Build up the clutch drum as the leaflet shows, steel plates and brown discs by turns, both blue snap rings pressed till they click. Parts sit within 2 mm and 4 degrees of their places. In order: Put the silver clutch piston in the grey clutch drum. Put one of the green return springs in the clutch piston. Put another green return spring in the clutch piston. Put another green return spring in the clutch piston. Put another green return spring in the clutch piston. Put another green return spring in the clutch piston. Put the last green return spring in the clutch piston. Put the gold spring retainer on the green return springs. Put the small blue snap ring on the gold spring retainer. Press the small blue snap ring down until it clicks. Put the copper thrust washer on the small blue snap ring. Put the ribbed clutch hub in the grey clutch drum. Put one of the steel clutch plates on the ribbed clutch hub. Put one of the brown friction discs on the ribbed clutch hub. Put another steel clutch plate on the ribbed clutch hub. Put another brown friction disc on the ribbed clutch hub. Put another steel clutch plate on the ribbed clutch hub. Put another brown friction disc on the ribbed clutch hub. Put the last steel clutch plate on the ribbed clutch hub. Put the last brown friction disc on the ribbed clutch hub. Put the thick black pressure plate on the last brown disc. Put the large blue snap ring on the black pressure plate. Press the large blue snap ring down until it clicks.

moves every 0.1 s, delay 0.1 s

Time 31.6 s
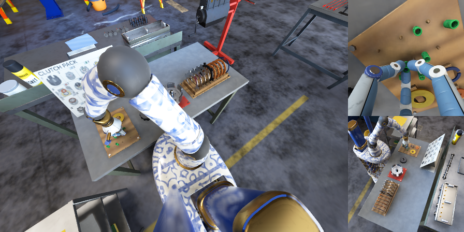C562 R421663308500600500409500542006t500490647i509506647m490506647e476541295

R501470501
R505466505
R512464511
R522469520501500499500
R532478531502500499500
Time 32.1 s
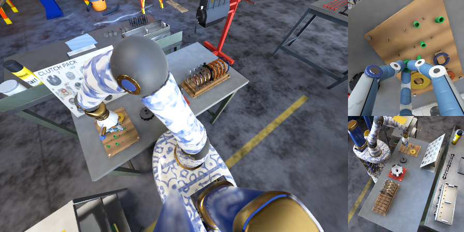C562 R423647310499600500410499543006t500490647i509506647m490506647e487535292

R539486538502500500500
R543491541503500500500
R545493542
R544493542503500499500
R544493542503500499500
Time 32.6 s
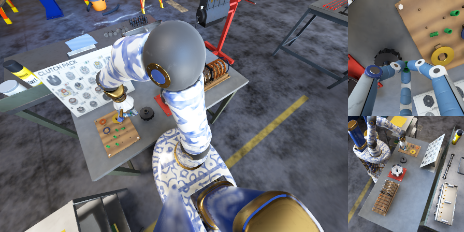C562 R443639330499600504410497542006t500490647i509506647m490506647e501530291

R544493542503500500500
R544493542503500500500
R544493542503500499500
R544492542503500499500
R544492542503500500500
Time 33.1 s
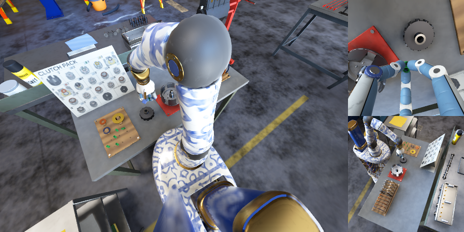C562 R467635352499600508409495542006t500490647i509506647m490506647e509528291

R543493542503501500500
R543494542503501499500i490493494m512495493
R539500538503500499500
R531512530
R520522520502500500500
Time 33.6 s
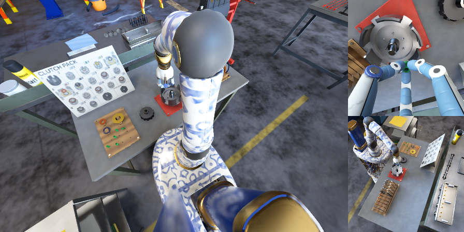C562 R490632374499599512410494542006t500490647i510506647m490506646e511529297

R510527510
R504522503
R500511500
hold
R500500500
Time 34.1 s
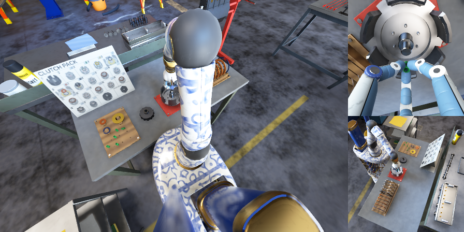C563 R495642379499599513410493542006t500490647i510506647m490506646e509532305

hold
R501505500
R501514499
R501519499
R501519500
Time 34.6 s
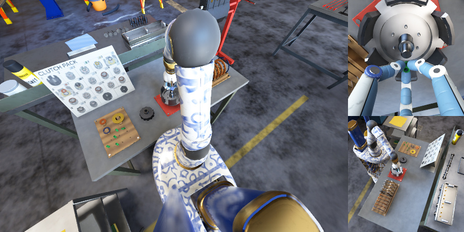C562 R496645379499599514410493542006t500490647i510506647m490506646e509533307

R501515499
R501511499
R500507500
hold
R500501500
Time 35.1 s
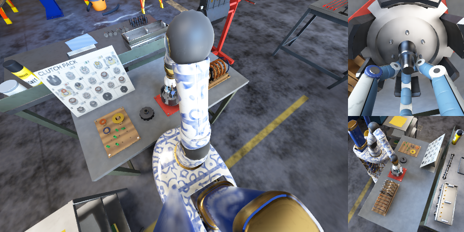C562 R496652379499599514410493542006t500490646i510506647m490506646e507534311

hold
Rm510494494
Rt500504498i494496497m505497497
Rt500501500i499500500m501500500
Rt500499500i501500500m499501500
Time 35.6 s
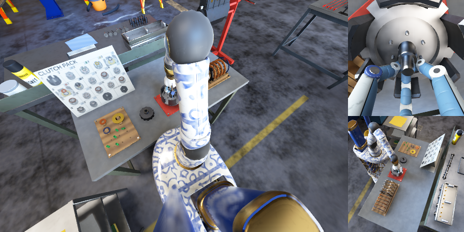C562 R496653379499599514410493542007t500490647i510506647m490506646e507535311

Rt500499500i501501500m499501500
Rt500498499i502501499m498501499
Rt500497500m497502500
Ri502501499m496502500
Rt500499500m495503501
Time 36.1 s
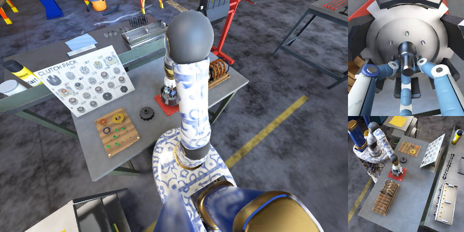C562 R496653379499599514410493542011t500486647i513508647m490506645e507535311

R500492501i502500500
R500477501m494504502
R500464500
R500458499t500499500i499500500m499501501
R497456497m502499500
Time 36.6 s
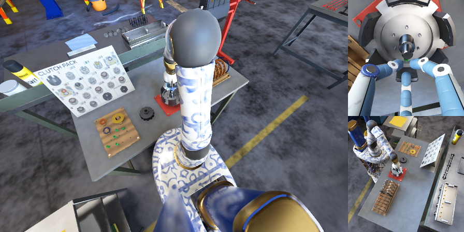C562 R496642379499599514410493542017t500486647i515508646m484510647e509532306

R492456493m502498500
R481465485499500500500
R468481475498500500500
R458498469497500499500
R454510466497500499500
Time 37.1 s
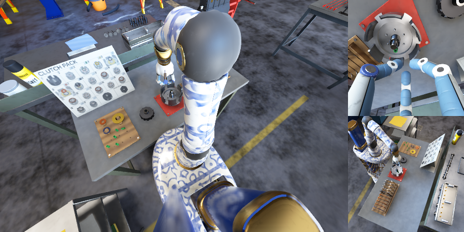C562 R486625371499599513410493542015t500485647i513508646m486508647e512528294

R454517465497500500500
R454518465497500501500
R454518465497500500500
R454519465497500500500
R454519465
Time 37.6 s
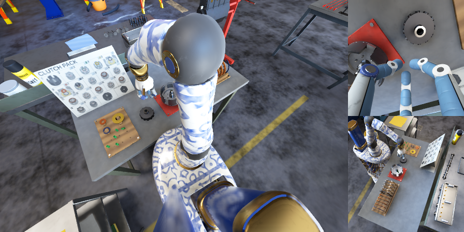C562 R461634352500600508410497543015t500485647i513508646m486508647e507529293

R454518465498500501500e476506503
R454518465497500501500
R454518465497500501500
R454518465497500500500
R454518465497500500500
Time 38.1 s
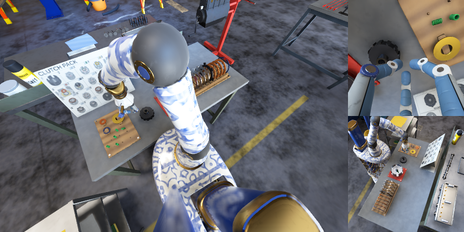C563 R436644333500600504410498543015t500485647i513508646m486508647e494532295

R454518466497500501500
R456517467
R464517472498499501500
R475520481
R486517491499500501500
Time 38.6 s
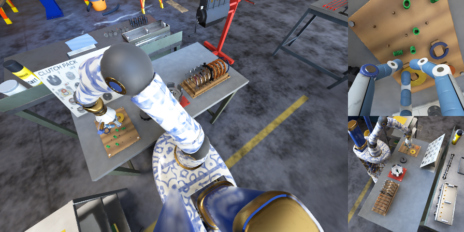C562 R415654317501600501409500542015t500485647i513508646m486508647e477540296

R495508497
R499502499
hold
hold
R500507500t500497500i502501500m498501500
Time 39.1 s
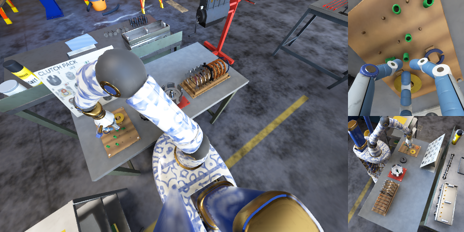C562 R412658315500600500410500543015t500485647i513508646m486508647e473543297

R500515499
R500518499499500500500i502501500
R500516499
R500509500
hold
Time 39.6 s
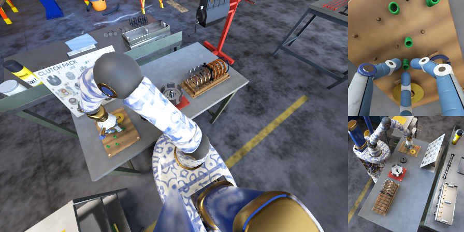C562 R412665314500600499410500543020t500482647i515509646m485509647e470546298

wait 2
Rt500505500i496497500m504497500
hold
Rt500505500i496497500m505497500
Rt500505500i495498500m505498500
Rt500500499i499500500m505498500
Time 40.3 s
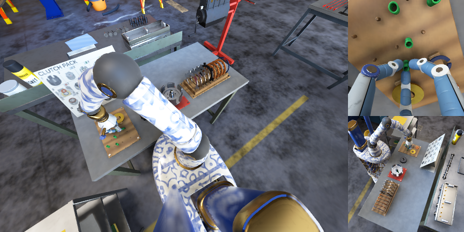C562 R412665315500600499410500543011t500487647i512507647m489506647e470546298

Rt500502499i498499499m502499499
Rt500505497i494495496m506497496
Rt500509496i489493494m509495494
Rt500509496i488492493m511494494
Rm510495494
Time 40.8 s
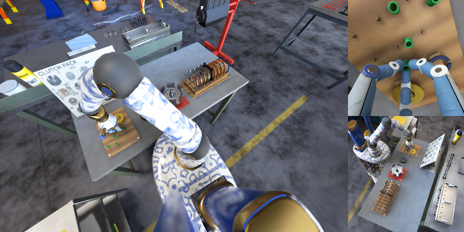C562 R412665315500600499410500543008t500488646i512507647m491505646e470546298

R500498500
R500494500
R500488500
R501482500
R501476500
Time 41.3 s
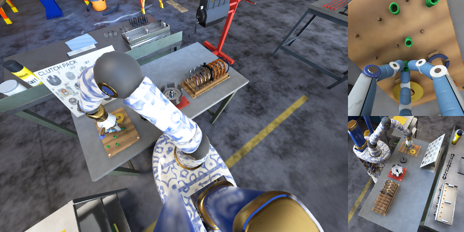C562 R412663314500600499410500543007t500488646i510507646m490504646e471545298

R502470500
R506465504
R513464509i491492494m511497494
R524468516500500501500
R535475524499500501500
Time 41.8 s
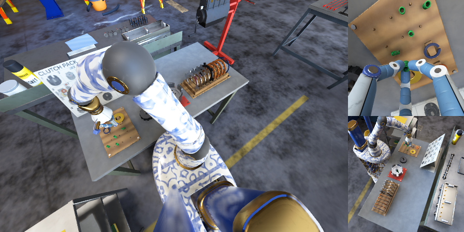C562 R415647316499600499410500543007t500488646i510507646m491504646e480538295

R544482531499500501500
R548487534499500502500
R550489534498500502500
R550489535498500501500
R549489535499500501500
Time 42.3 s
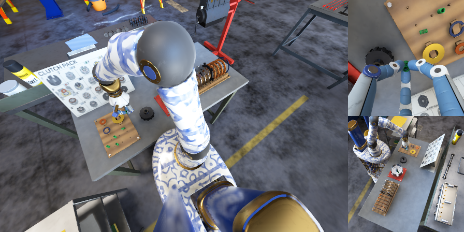C562 R437637332495600497410497543007t500488646i510506646m491505646e498531294

R549489534499500501500
R550489534499500501500i491491494
R550489535499500501500
R549489535499500502500
R549488535499500502500
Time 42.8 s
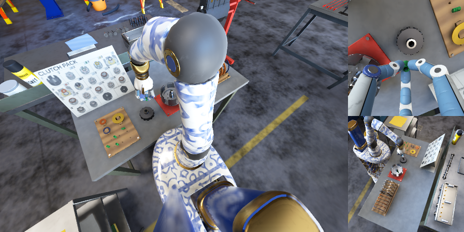C562 R464631350492600494410495543007t500488646i511506646m491505646e508529294

R547493534499500501500
R544500532499500501500
R535511525
R523523517500500500500
R512530509500500500500
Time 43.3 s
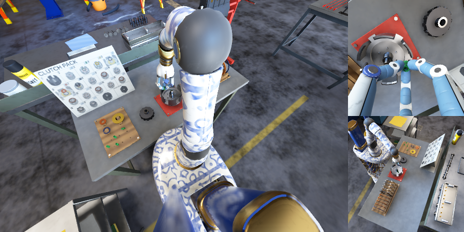C563 R487630367488599492410493543007t500488646i511506646m491505646e511530300

R505531504m510496495
R502523501
R500511499
hold
hold
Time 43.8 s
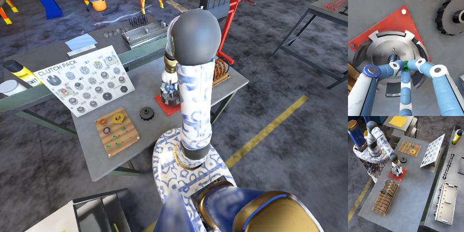C563 R491642369488599491410493543007t500488646i511506646m491505646e510533308

hold
R500510500
R500519499
R500521499
R500517499
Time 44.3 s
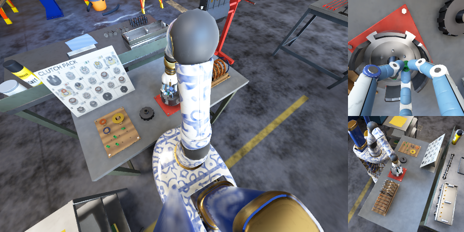C562 R491646369489599492410493543007t500488646i511506646m491505646e509534310

R500513500
R500510500
R500506500
hold
R500500500
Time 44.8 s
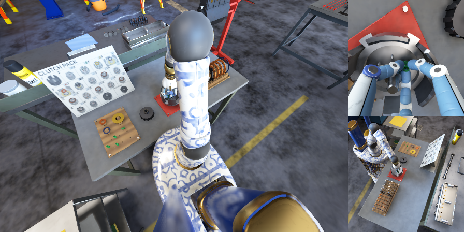C562 R491653369489599492410493543007t500488646i511506646m491505646e508536314

hold
Rt500507497i492494495m507497496
Rt500502499i497498499m502499499
Rt500499500i501500500m499500500
Rt500499500i501500500m499501500
Rt500498500i502501500m499501500
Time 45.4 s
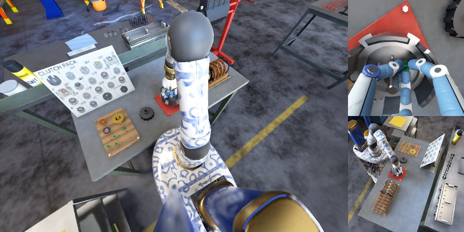C562 R491653369489599492410493543009t500487647i512506647m489505646e508536314

hold
Rm499500500
Ri502501500
R500497500
R500485500i502501500
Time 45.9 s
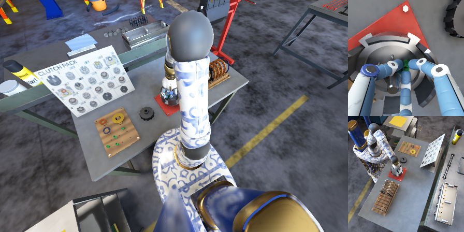C562 R491653369489599492410493543012t500486647i512507646m489506646e508536314

R500471499
R500462499i500499500
R499458499i499500500m499501500
R495457496t500499500
R489459490
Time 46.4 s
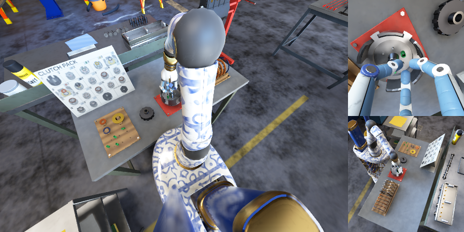C563 R490635368488599492410493543013t500486647i514507646m488506646e511532305

R477472480500500499500m499501500
R465487471501500498500
R459503466501499498500
R457513464501500498500
R456518464
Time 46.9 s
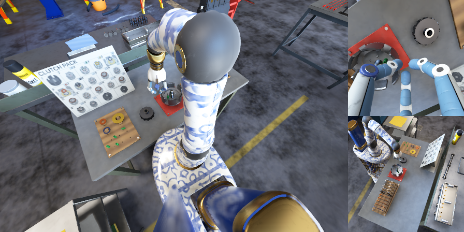C562 R475627355491599494410494543014t500485647i513507646m487507646e512528293

R456519463500500499500
R457519463501500498500
R457519464
R456519464501500499500
R456518464501500499500
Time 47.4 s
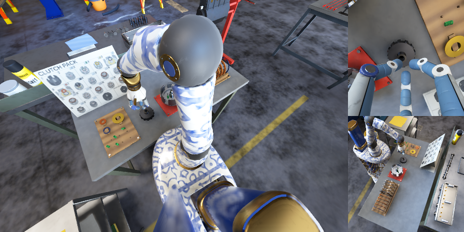C562 R451638336495600496410497543014t500485647i513508646m487507646e506529292

R456518464501500499500e472507502
R457518464501500499500
R457518464501500499500
R457518465501500499500
R457517465
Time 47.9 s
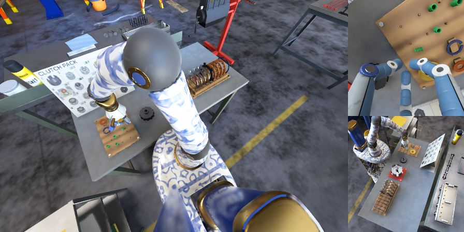C562 R428648317498600499410499543014t500485647i513508646m487507646e491533293

R460518467500500499500
R471519476
R482520486501500500500
R493513494
hold
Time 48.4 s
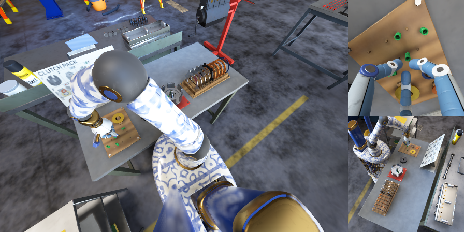C562 R412658303501600500410500543014t500485647i513508646m487507646e474541292

hold
hold
hold
hold
R499507500499499500500t500497500i503502500m497502500
R498515501
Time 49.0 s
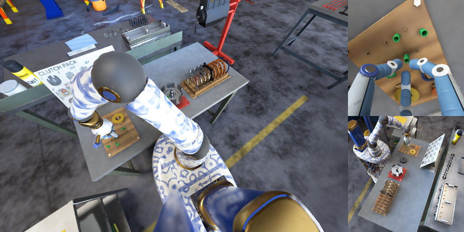C562 R412658304500600500410500543015t500484647i513508646m487507646e474542292

R499517501
R500514500
R500508499
R500503500
hold
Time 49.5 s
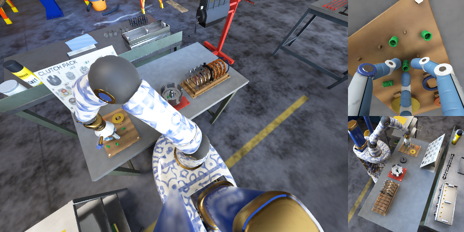C562 R412665304500600499409500542021t500482647i516509646m484509646e470545294

hold
R500500500t500503500i498499500m502499500
Rt500505500i496498500m504498500
Rt500505500
Rt500505500i496498500m504498500
Rt500505500i496497500m504498500
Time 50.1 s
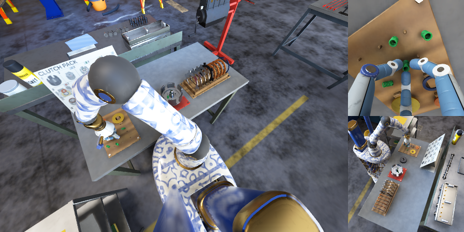C562 R412665304500600499409500542014t500486647i513508647m487508647e470545294

Rt500505500i496497500m504498500
Rt500501500i499499500m501499500
Rt500503498i495497497m504497497
Rt500507495i491495494m509495494
Rt500509495i489494493m511493493
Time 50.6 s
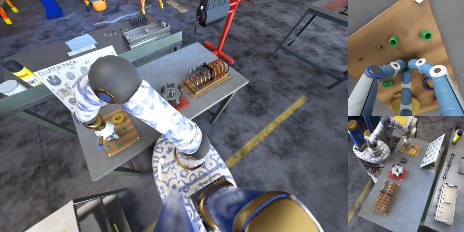C562 R412665304500600499409500542008t500489647i511506647m489507647e470545294

R500499500m510494494
R500496500
R500491500
R500485500
R501479500
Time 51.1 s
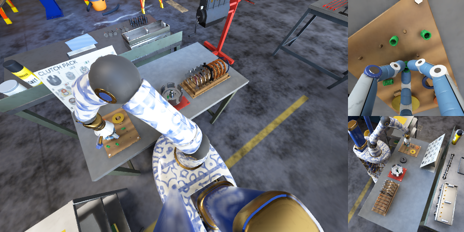C562 R412663304500600499409500542006t500490646i510506646m490506646e471544294

R501472501
R503466502
R510464507500500499500
R519465514
R532473523499500498500
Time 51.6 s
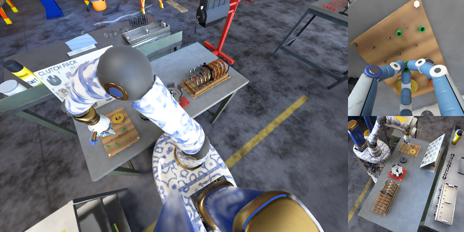C562 R414648305500600500409500542006t500490646i510506646m490506646e480538292

R542481531
R547487535499500498500
R549490536499500497500
R550491537
R550491537500500497500
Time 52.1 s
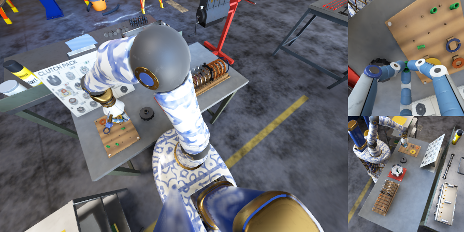C562 R435638321502600498409503542006t500490646i510506646m490506646e496531292

R550491537499500497500
R550491537499500497500
R550491537499500497500
R550490537500500497500
R550490538500500497500
